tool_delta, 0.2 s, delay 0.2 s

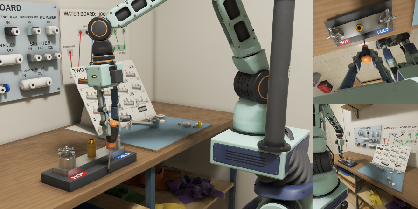R -129 310 1114, 10 99 -6, 56 -1 83, 32. Base. Camera 467, 0 21 98, 100 -1 0

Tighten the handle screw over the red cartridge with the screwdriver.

R524500494501513500468 B500500500
